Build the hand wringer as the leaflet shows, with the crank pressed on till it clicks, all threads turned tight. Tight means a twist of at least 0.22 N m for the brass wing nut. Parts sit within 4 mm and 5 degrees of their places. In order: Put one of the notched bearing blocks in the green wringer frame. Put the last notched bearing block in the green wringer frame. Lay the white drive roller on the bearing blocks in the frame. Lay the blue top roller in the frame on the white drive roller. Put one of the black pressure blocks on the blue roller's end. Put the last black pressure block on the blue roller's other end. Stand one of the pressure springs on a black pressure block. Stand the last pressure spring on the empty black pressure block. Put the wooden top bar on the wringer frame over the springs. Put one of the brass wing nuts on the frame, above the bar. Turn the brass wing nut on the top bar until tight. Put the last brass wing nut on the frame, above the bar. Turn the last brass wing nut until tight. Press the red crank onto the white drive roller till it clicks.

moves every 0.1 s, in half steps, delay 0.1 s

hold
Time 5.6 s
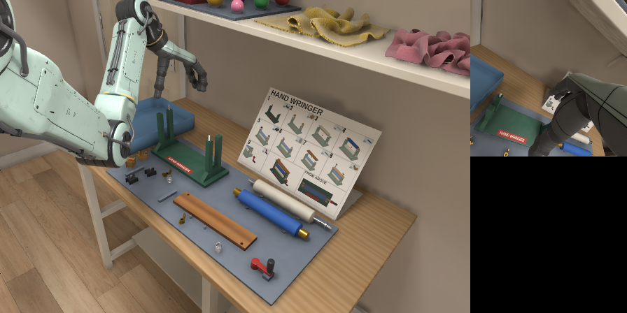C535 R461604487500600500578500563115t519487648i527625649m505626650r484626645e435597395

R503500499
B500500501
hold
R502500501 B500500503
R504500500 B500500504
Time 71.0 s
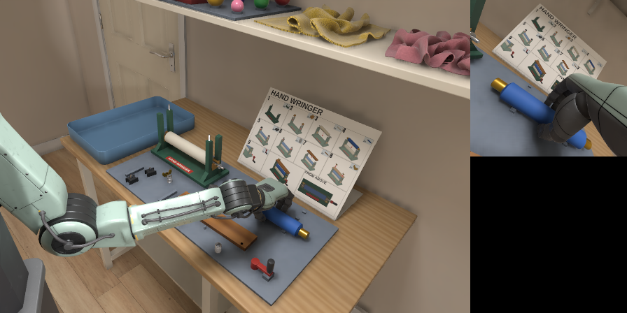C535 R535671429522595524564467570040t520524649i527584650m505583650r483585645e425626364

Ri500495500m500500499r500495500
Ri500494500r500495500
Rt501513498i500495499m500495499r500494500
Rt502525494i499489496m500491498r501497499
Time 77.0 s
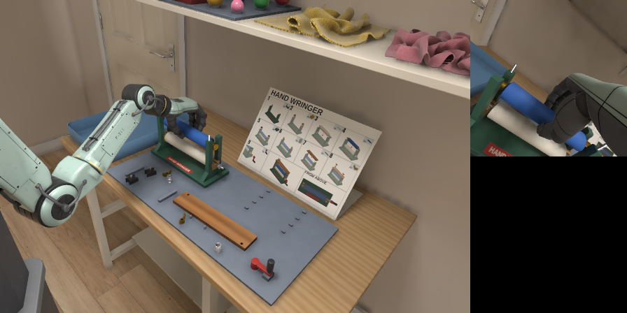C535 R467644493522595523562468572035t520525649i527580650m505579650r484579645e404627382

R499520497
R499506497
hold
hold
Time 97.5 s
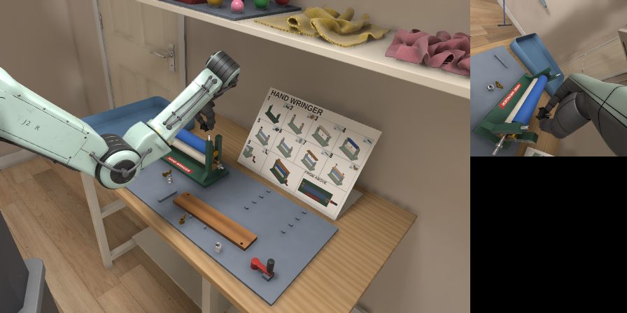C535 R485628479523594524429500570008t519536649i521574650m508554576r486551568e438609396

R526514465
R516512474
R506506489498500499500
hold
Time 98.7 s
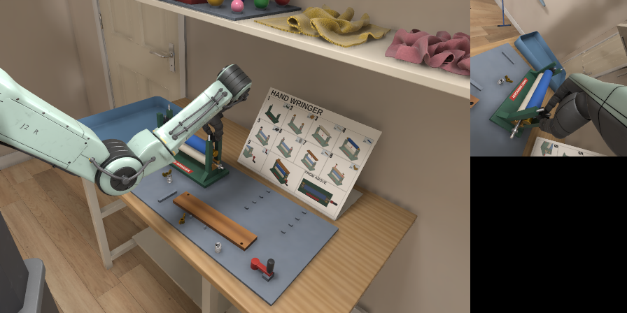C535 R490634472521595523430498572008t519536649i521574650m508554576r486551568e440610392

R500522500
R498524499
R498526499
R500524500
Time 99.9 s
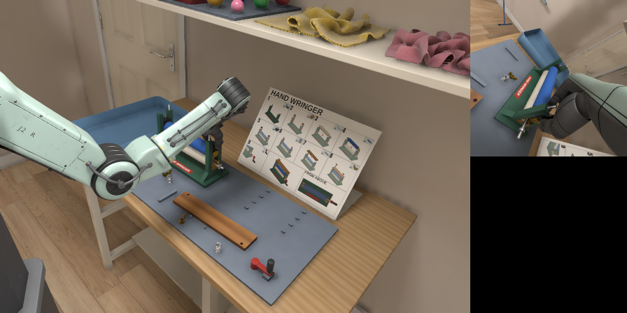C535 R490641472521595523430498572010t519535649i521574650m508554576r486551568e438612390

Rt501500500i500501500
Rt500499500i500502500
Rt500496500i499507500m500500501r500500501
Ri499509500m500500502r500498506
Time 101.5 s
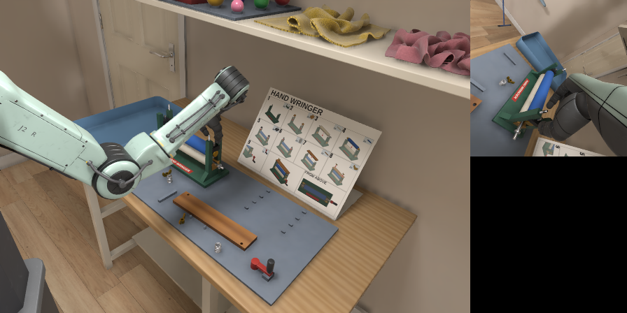C535 R488632470521595523430498572019t519530649i520584650m508552589r486549580e439612390

R463490433508510501500
R472522417506514500500i500499500
R493538410502516501500
R510546410499518502500
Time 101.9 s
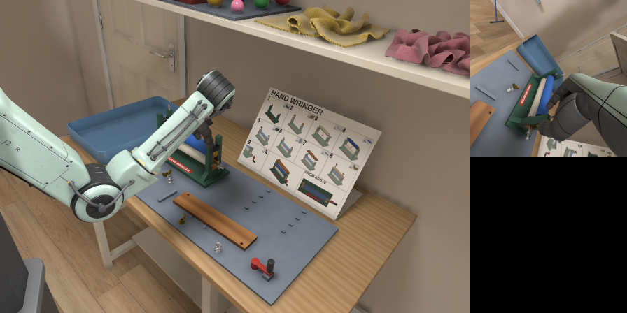C535 R483631455524594526437495577018t519530649i520582650m508552589r486549580e432619381

R520548413497518503500
R522548414495518502500
R520546413496518500500
R518544413496518500500
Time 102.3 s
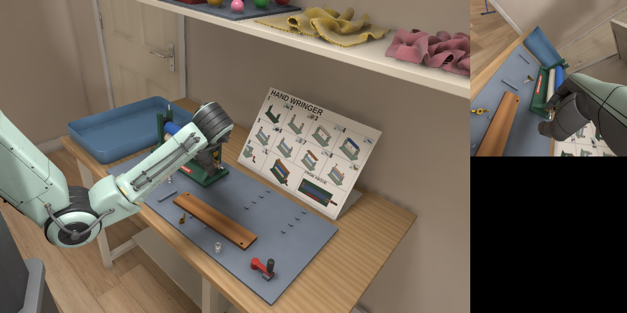C535 R487641435526594521448495585018t519530649i520582650m508552589r486549580e424626369

R520544413496518500500
R520546413496518500500
R520548413494518500500
R521546416493518502500
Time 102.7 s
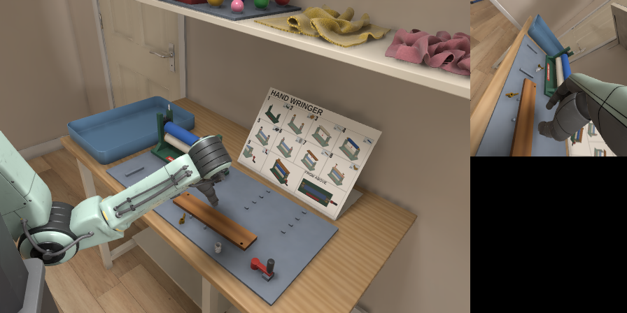C535 R491651416527595515460497592018t519530649i520582650m508552589r486549580e417629360

R521544416496516500500
R517538425496514500500
R513528443496512500500
R506518466497508501500
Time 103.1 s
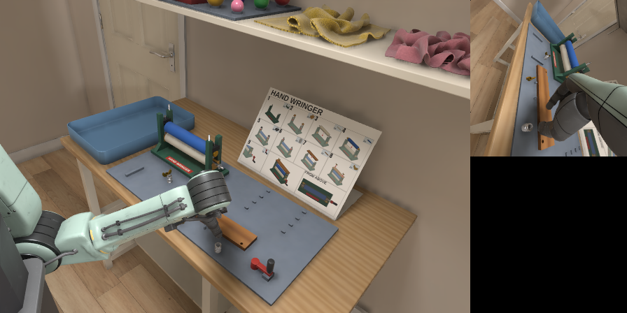C535 R495660398528596509471499596018t519530649i520582650m508552589r486549580e412630355

R503508486498504499500
hold
hold
hold
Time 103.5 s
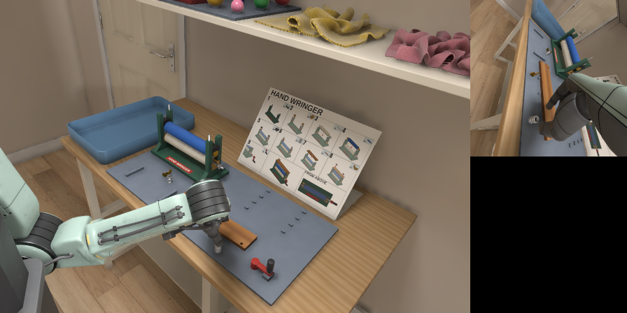C535 R496662395528596508474500597018t519530649i520582650m508552589r486549580e411631354

R502518501
R503536499
R503536499
R503528499
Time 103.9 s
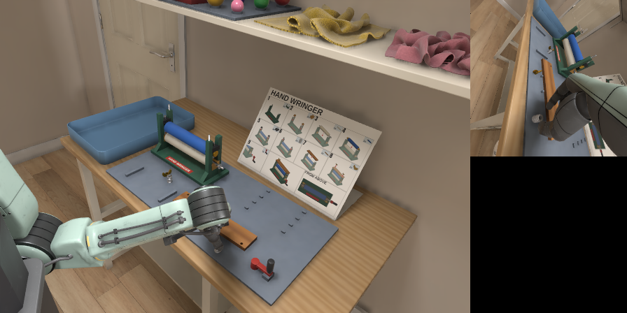C535 R496666395528596507474500597018t519530649i520582650m508552589r486549580e410631354

R502526501
R504524501
R502514501
hold
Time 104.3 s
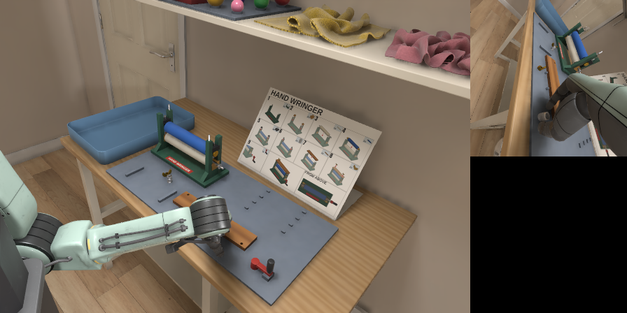C535 R497672395528596508474500597018t519530649i520582650m508552589r486549580e410631354

R500500500
hold
Rt500502500i500498500
Rt500505500i500495500
Rt500505500
Rt500505500i501494500
Rt500504500i501494500
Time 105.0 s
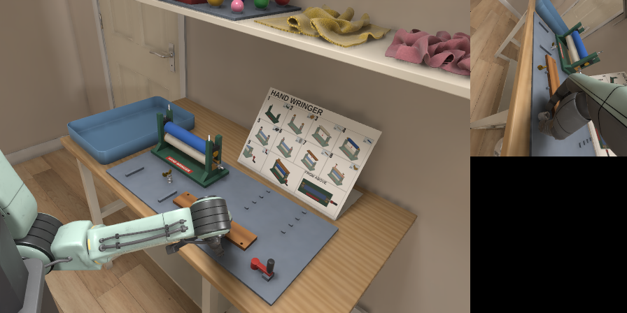C535 R497672395528596508474500597012t519534649i520578650m508552589r486549580e410631354

Rt500504500i501494500
Rt500505500i500494500
Rt500502500i500497500
Rt501504499i501496499m500500499r500500499
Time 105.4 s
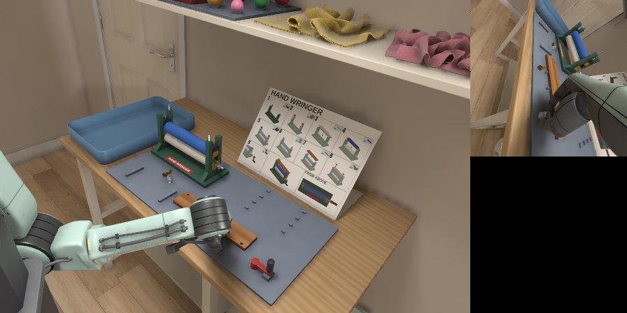C535 R497672395528596508474500597005t519538649i521572651m508552589r486549580e410631354

Rt501507497i501493497m500500496r500500496
Rt501508497i501493497
Rt501509498i501491498m500500496r500500496
Ri501492498m500500496r500500497
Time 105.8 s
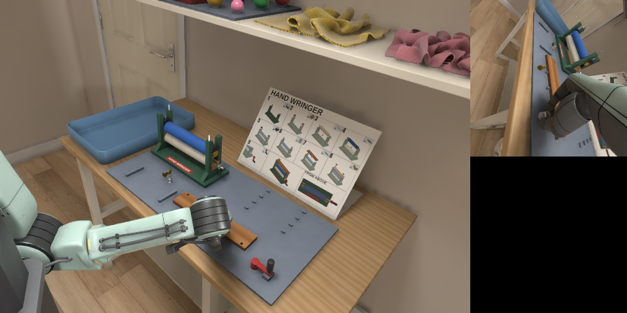C535 R497672395528596508474500597004t519539648i521571650m508552586r486549576e410631354

Rm500500496r500500497
Rm500500496r500501497
R500496500
R499474502m500500496r500501497
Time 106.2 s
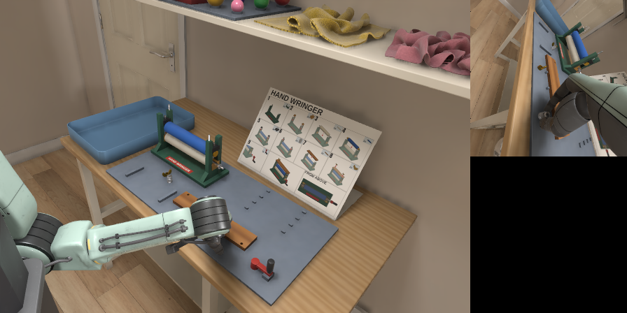C535 R497672395528596508474500597004t519539649i521571650m508553582r486549573e410631354

R500450506
R501440526500498500500m500500497r500501497
R503438548500496500500m500501498
R501444571498496499500
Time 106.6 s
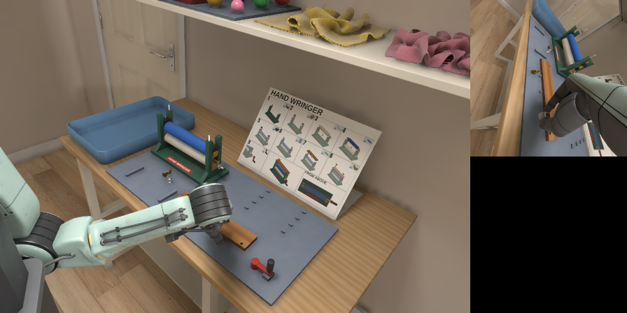C535 R497663398529596508474500596004t519539649i521571650m508553578r486550569e412630355

R502450586498494499500m500501499r500501499
R500452592500492500500
R500450592502492501500
R500452592502492501500
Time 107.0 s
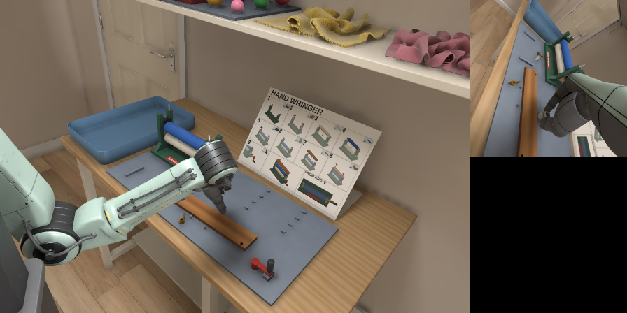C535 R498652415529596508469502595004t519539649i521571650m509554576r486551568e419628361

R501454592502492501500
R500454592503490499500
R497454593503490499500
R497454593502490501500
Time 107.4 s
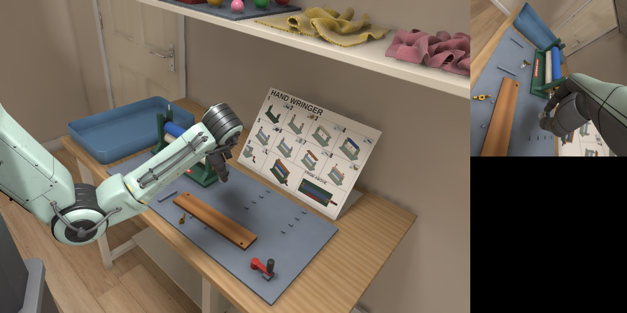C535 R498641436528596510463501593004t519539649i521571650m509554576r486552568e428623371

R497454593502488501500
R497456593502486501500
R496460590502488501500
R486472576502490501500
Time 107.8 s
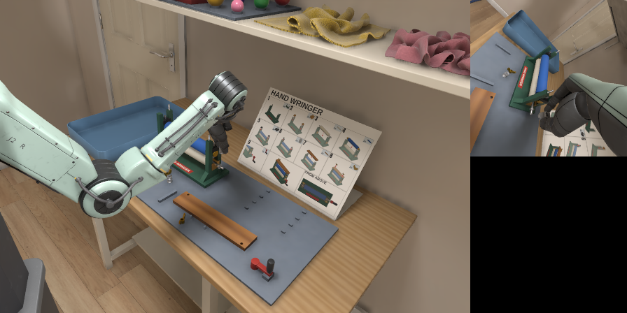C535 R497631457526596512455501589004t519539649i521571650m509554576r486552568e437616383

R477488560502492501500
R471504543
R470512527
R481510512
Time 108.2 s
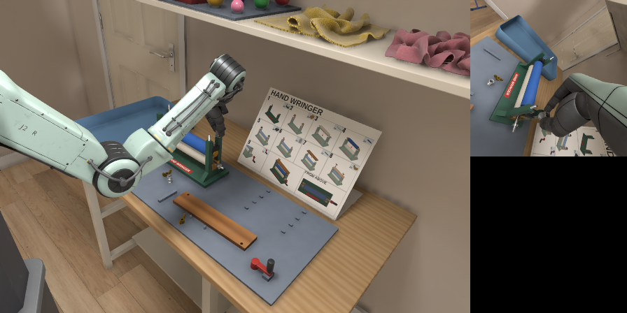C535 R492628471525596514450501587004t519539649i521571650m509554576r486552568e438611391

hold
hold
hold
hold
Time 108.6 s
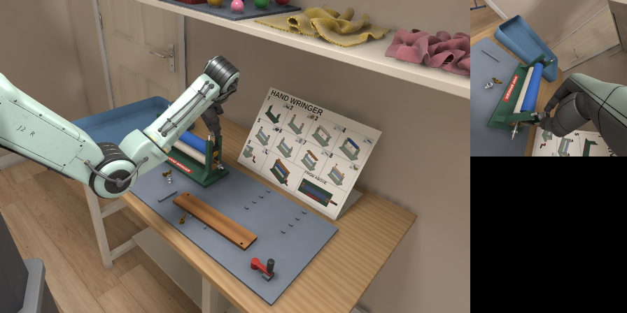C535 R490630473525596514450500587004t519539649i521571650m509554576r486552568e437612391

R499504497
R499510497
R501514498
R501516498
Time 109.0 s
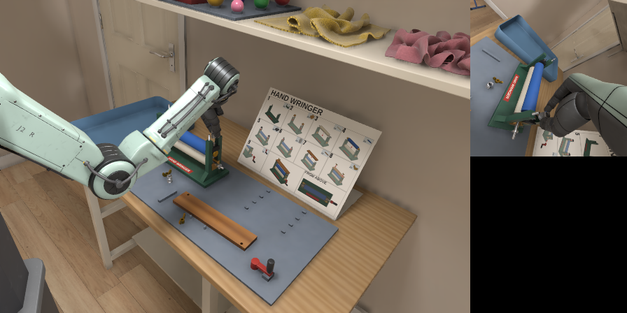C535 R490631472525596514450500587004t519539649i521571650m509554576r486552568e436613391

R500520500
R500522500
R498524499
R498522499
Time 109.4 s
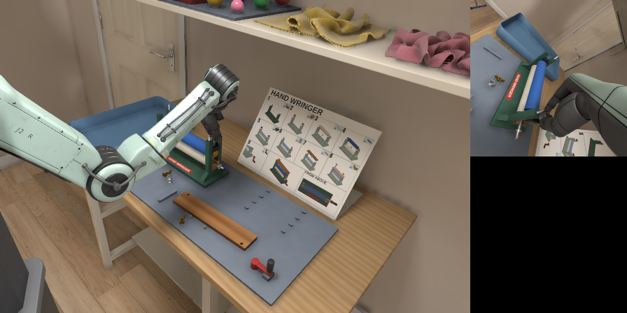C535 R490635472525596514450500587004t519539649i521571650m509554576r486552568e435614390

R500514500
hold
Rt503509498
hold
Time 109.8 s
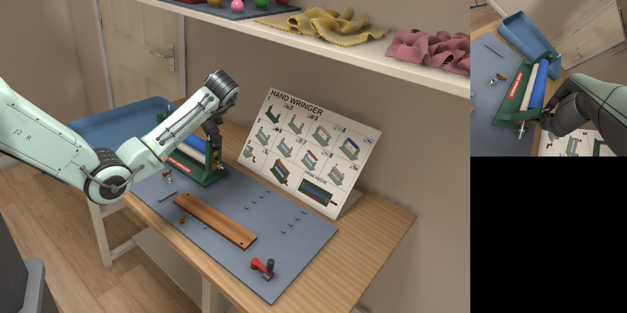C535 R490638472525596514450500587004t519539649i521571650m509554576r486552568e434615389

Rt502507498i501495498
Rt500502500i500498500
Rt499500500i500501500
Rt499499500
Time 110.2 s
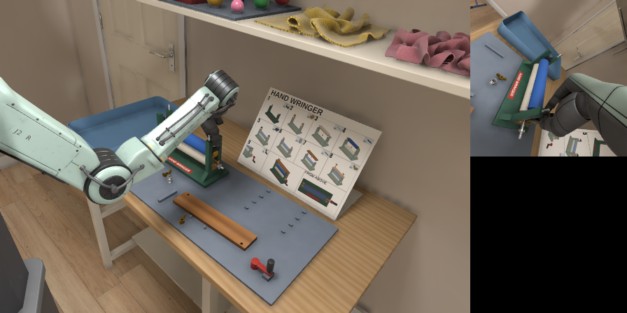C535 R490638472525596514450500587005t520539649i521571650m509554576r486552568e434615389

Rt500499500
Rt500498500i500501500
Rt500497500i499503500
Rt500494500i499508500m500499503r500499503
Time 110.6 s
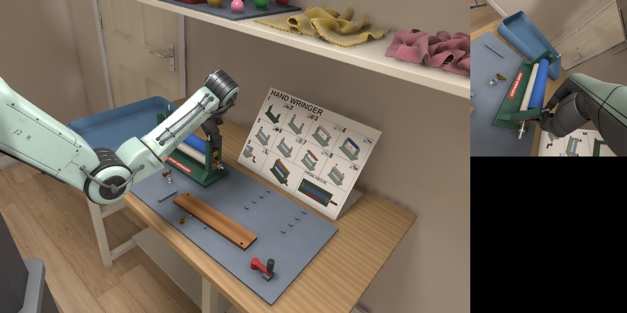C535 R490638472525596514450500587007t519537649i521572650m509554576r486552568e434615389

Rt501496500i499507500m500497505r500499506
Rm500499509r500499506
Ri500501500m499501506r500499507
Rm499500504r500499506
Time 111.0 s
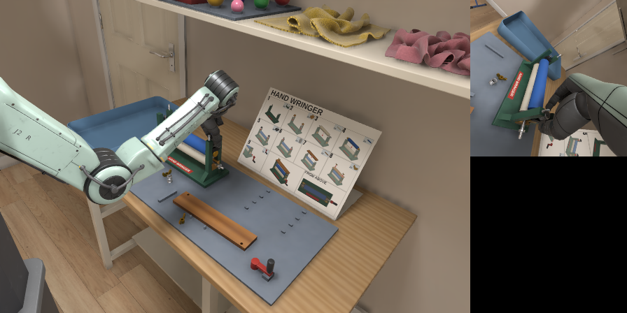C535 R490638472525596514450500587014t519532649i520580650m509551582r486550573e434615389

Rm500500503r500498505
Rm500500503
Rt500501500m500500503
Rm500500503
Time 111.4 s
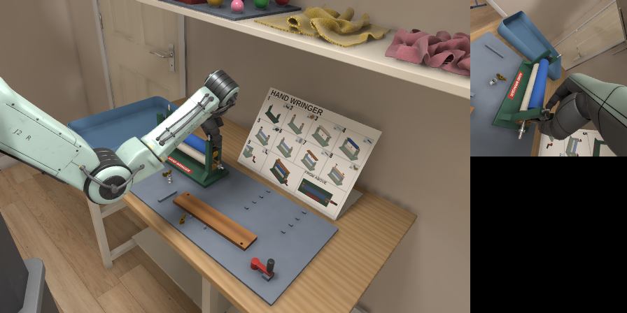C535 R490638472525596514450500587015t519532649i520580650m508552588r486548579e434615389

hold
R498496499t500499500i500501500m500501501
R497474497
R492452493500502500500
R482444485500508500500
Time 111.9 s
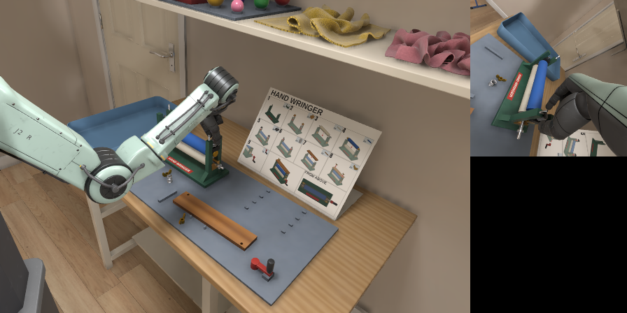C535 R490634472525596515450500587016t519532649i521581650m508553589r486548580e435614389

R472452477498514499500
R461482473496524500500
R453514476496532500500
R447540487498534499500
